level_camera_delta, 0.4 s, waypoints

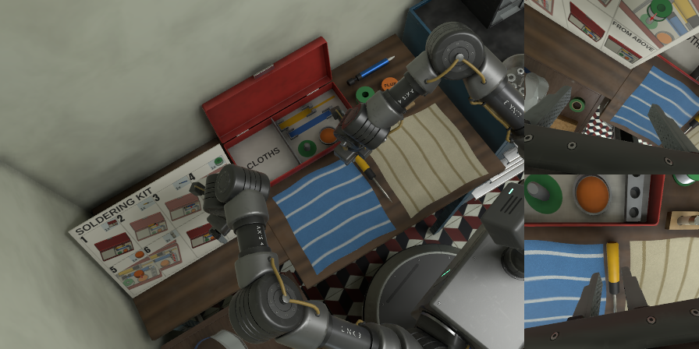R 84 1347 523, 8 99 10, 73 -12 68, 29. L -211 1203 309, 0 100 0, 67 0 74, 110. Base. Camera 1428, -12 94 33, 99 13 0

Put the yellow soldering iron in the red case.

R521524479497520501500 L500500500500500500500 B500500500
